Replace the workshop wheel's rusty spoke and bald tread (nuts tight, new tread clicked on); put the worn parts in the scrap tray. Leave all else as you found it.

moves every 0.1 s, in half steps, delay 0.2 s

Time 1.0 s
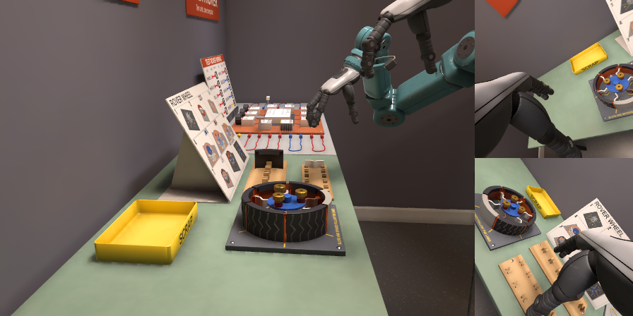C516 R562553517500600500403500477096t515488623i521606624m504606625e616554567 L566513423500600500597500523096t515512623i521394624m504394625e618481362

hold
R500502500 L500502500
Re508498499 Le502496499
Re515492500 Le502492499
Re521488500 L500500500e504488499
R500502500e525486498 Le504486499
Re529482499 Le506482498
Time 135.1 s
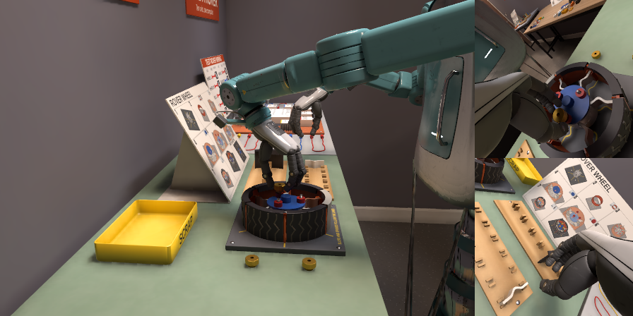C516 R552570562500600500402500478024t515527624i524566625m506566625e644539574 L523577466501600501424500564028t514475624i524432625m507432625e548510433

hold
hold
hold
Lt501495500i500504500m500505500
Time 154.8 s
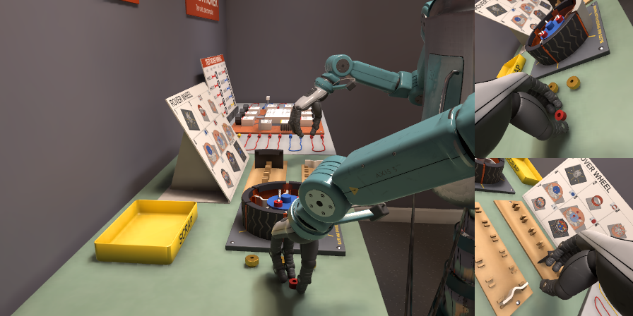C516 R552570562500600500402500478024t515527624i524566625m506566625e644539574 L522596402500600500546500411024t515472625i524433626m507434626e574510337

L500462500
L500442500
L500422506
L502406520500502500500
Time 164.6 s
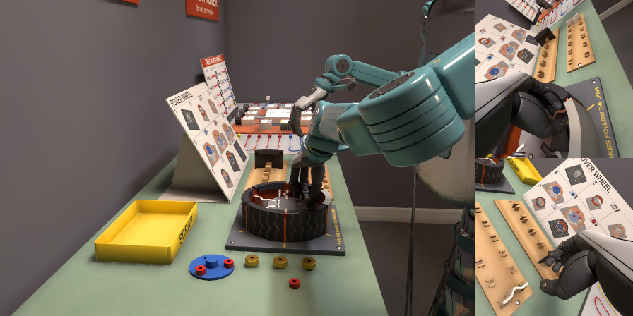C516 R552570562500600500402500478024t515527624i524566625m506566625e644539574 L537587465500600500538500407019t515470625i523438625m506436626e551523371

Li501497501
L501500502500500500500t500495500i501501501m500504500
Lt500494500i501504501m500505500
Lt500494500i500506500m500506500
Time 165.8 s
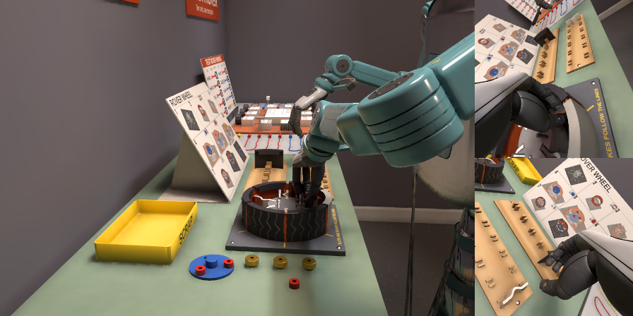C516 R552570562500600500402500478024t515527624i524566625m506566625e644539574 L538586465501600500538500407000t515461624i524446626m507446625e551524371

L492492496510500474500
L493492498510500474500
L493488498507500483500
L496486499
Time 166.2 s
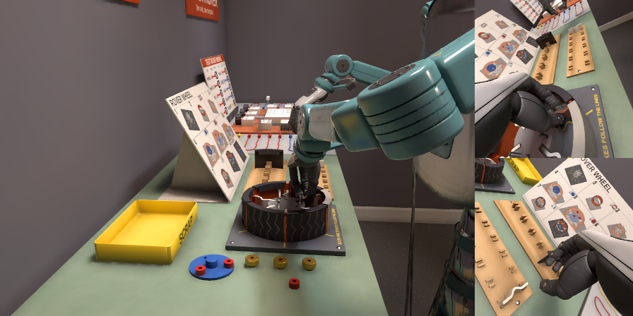C516 R552570562500600500402500478024t515527624i524566625m506566625e644539574 L538585465519598507538500407000t515460624i523446626m506447625e550520370

L496482499
L496480499
L495478497
L492474496499500503500
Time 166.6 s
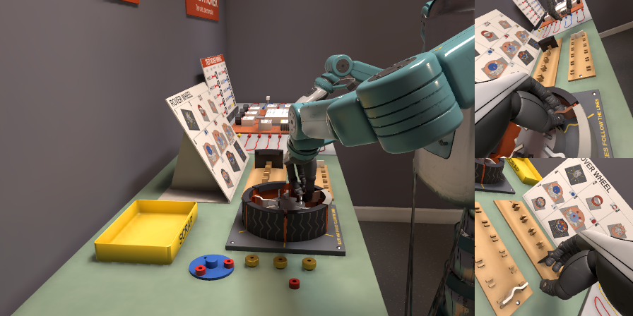C516 R552570562500600500402500478024t515527624i524566625m506566625e644539574 L537582465522597508538500407000t515460624i523446626m506447625e549519369

L495472497497500509500
L497468499496498514500
L496458499495494510500
L481454493496488506500e492472494
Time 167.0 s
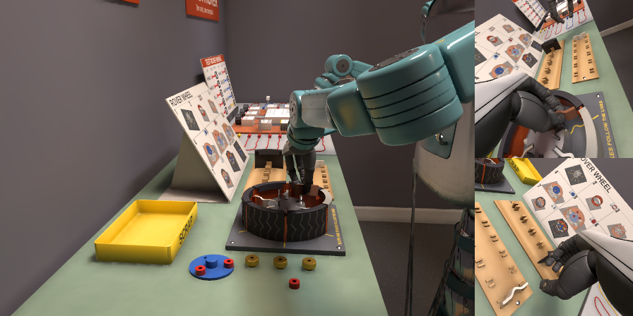C516 R552570562500600500402500478024t515527624i524566625m506566625e644539574 L536577464517598507538500407000t515460624i523445626m506447625e549517368

L448462481495478504500e493470492
L416474468495468504500t501486495e497476490
L397486462496464506500
R502502499500508500500 L390494460496462506500
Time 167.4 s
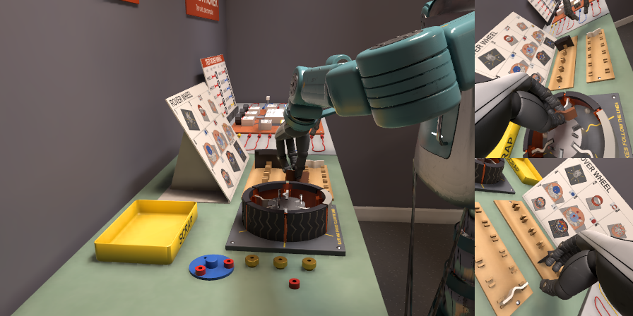C516 R552570562500600500402500478024t515527624i524566625m506566625e644539574 L528569461512599505549499413000t515460624i523445626m506447625e548512367

R510506497500538500500e513530469 L390500458494462506500
R517510495500572500500e516550445 L390500458494462508500
R521512493500588500500e509558430 L390500460497462509500
R520514496500592500500e493560427 L388500460497462509500
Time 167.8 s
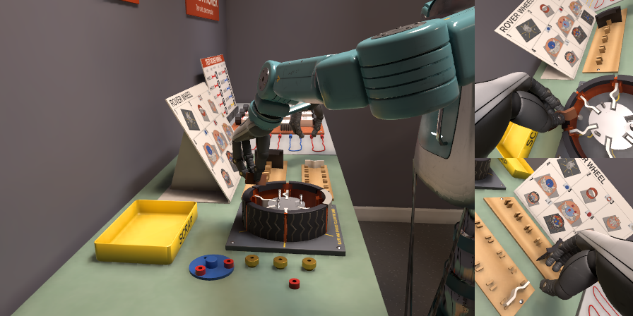C516 R553571562500600500400500497024t515527624i524566625m506566625e645541572 L505568453507600504571498429000t515460624i523445626m506447625e547509366

R516518497502592499500 L388500458498462507500
R511522496502592499500 L388500458499462509500
R508522498502592499500 L388502458499462509500e484496543
R508524498500592500500 L391510461499462509500t500487495i499509496
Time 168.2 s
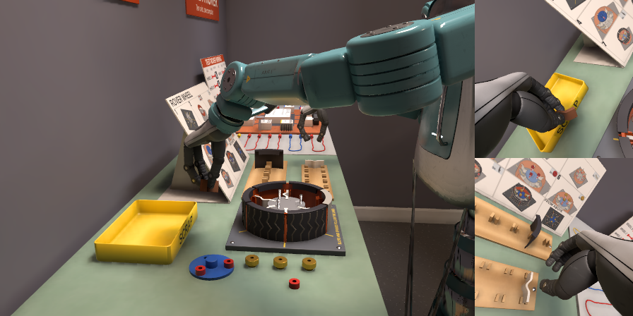C516 R557574561500600500419500559024t515527624i524566625m506566625e644554556 L481568444501600503587501452000t515460624i523445626m506447625e545509371

R506526498502590499500 L403532466499464509500
R503526497502588499500e428528418 L424556474499466509500
R499526498501584497500e429520422 L455562483499474509500
R499526498499572498500e435512422 L481554493500484506500
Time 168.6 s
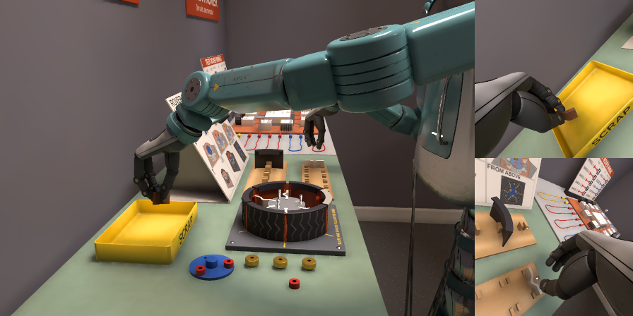C516 R558579561499600500472500596024t515527624i524566625m506566625e633562540 L460572436495600502597505476000t515460624i524447625m506446625e542510382

R499516498499542498500e460504448 L496532499499492504500
hold
R500500500502502499500
hold
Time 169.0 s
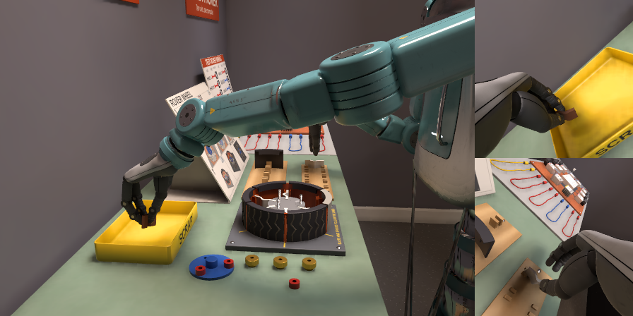C516 R558583560500600499514501599024t515527624i524566625m506566625e621565525 L456581434492600501599508487000t515460624i525447625m506446625e542515390

hold
R499510498 L503510503500510500500
R499524498 L509524510500524500500
R499532496 L512536511500532500500
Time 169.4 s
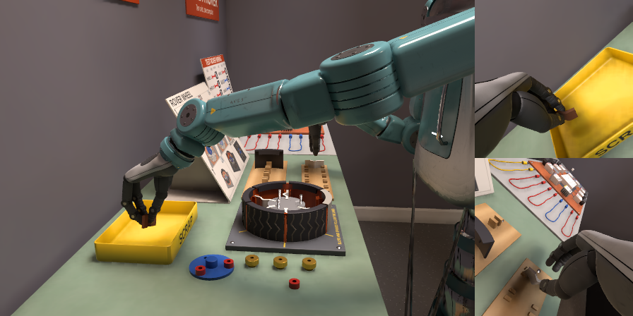C516 R558584560500600500514500599024t515527624i524566625m506566625e621565525 L456582434492600501598508485000t515460624i525447625m506446625e542516390

R499532498 L508542506500534500500
R502528499 L503538501502526499500
R502526499 L500530500
R500520500 L501520502501504502500
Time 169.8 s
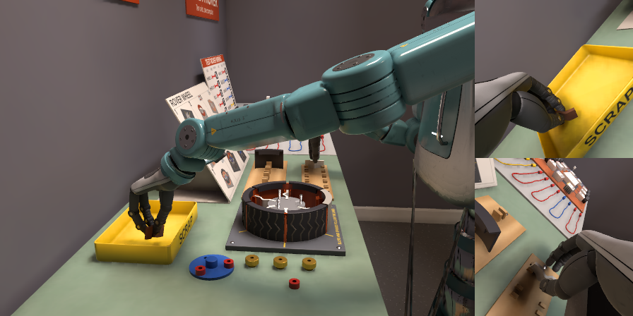C516 R558590560500600500514500599024t515527624i524566625m506566625e623565523 L458589436492600503593508464000t515460624i525447625m506446625e543519392

L500508500
L500502500500500500500
hold
hold
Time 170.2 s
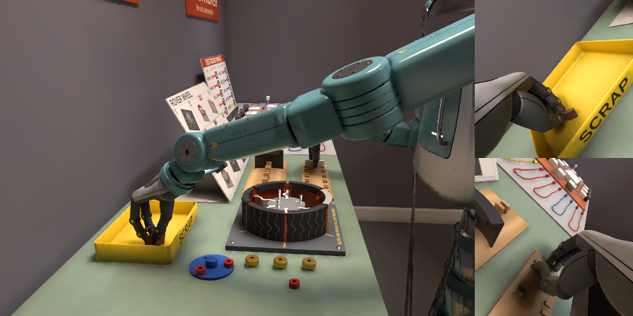C516 R558593560500600500514500599024t515527624i524566625m506566625e624566523 L458592436492600504592509462000t515460624i525447625m506446625e544521394

Rt501502500i500498500m500497500 Lt501490496i498505498m500505497
Rt501504500i500496500m500496500 Lt500497499i499501499m500501499
Rm500496500 Lt500501500i500499500m500499500
Rt500503500i500496500m500496500 Lt500501500i500499500m500499500
Rt500503500i500496500m500496500 Lt500502500i500498500m500498500
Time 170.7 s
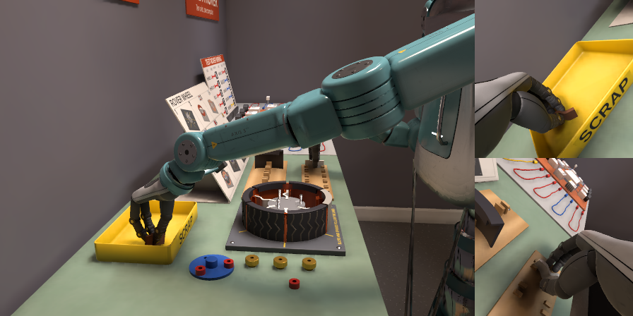C516 R558593560500600500514500599021t515529624i524564625m506564625e624566523 L458592436492600504592509462000t515460624i524446625m506446625e544521394

Ri500496500m500496500 Lt500502500i500498500m500498500
Rt500503500i500496500m500496500 Lt500506500i500494500m500494500
Rt500503500i500496500m500496500 Lt501509500i500491500m500491500
Rt500501500i500496500m500501500 Li500492500
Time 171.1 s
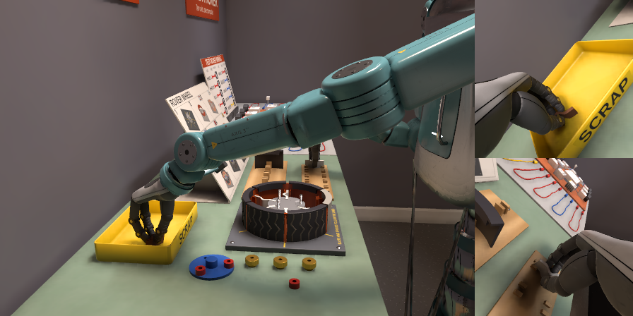C516 R558593560500600500514500599012t515533624i524559625m506559625e624566523 L458592436492600504592509462004t514463624i524444625m506443625e544521394

Ri500500499m500499500
Rt500506498i499498499m500496498 Lt500502500
Rt501511496i499497498m500494497 Li499499500
R500496500t501510497i499496499 Lt500501500
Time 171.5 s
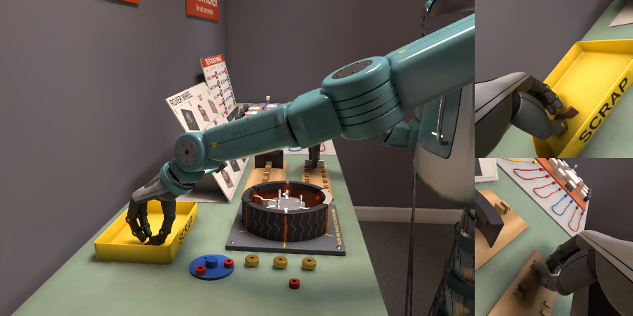C516 R558593560500600500514500599010t515533624i524557625m506558626e624566523 L458592436492600504592509462021t515471624i524435625m506435625e544521394

R500478500500494500500 L500498500
R498456501500482500500 L500494500
R494432502499456498500e510498545 L500478500
R491414497499430498500e514494565 L502462499500504500500
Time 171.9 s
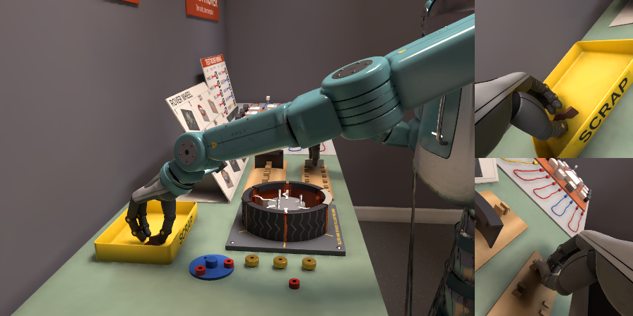C516 R558591560500600500512500599007t516535623i523557625m507557625e624565523 L458592436492600504592509462022t515472624i524434625m506435625e544521394

R482406485501412496500t500509497i499495498m499495498e509488568 L508448493497514499500
R476414464499406496500t500511497i499494498m499494498e497486562 L524444484497526497500
R468442434499404496500t501512496m499493498 L556456465496540495500e512470406
R465472410499404496500t501513496i499494498m500493497 L584474448494552494500
